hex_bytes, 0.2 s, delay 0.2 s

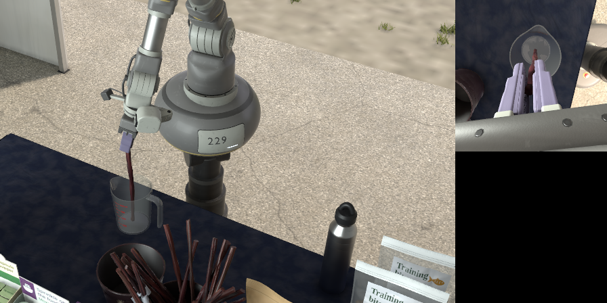R -235 1129 1432, -25 97 5, 19 0 98, 12. Camera 1429, 2 62 78, 100 -4 0

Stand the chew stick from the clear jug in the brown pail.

8947FC5D082E80176BFFF
